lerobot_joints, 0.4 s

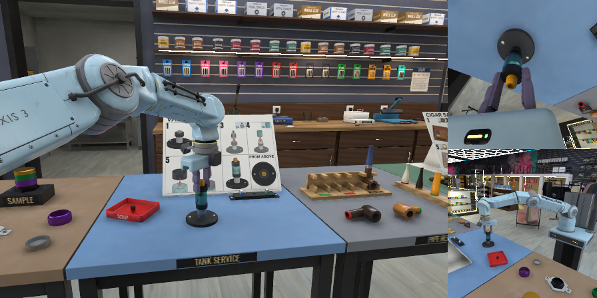R joints 21 70 -30 39 3 90 67, 683 -345 102, 1 1 -100, 73 -69 0, 31. Torso joints 585. Camera -24 -281 348, 97 -16 -20, -16 -99 1
{"j1.pos": 20.7, "j2.pos": 70.3, "j3.pos": -29.8, "j4.pos": 38.7, "j5.pos": 2.8, "j6.pos": 90.4, "j7.pos": 67.0, "grip.pos": 44, "t1.pos": 584.9}

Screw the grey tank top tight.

{"j1.pos": 17.8, "j2.pos": 70.5, "j3.pos": -39.8, "j4.pos": 42.8, "j5.pos": 12.0, "j6.pos": 90.9, "j7.pos": 112.8, "grip.pos": 36, "t1.pos": 584.7}
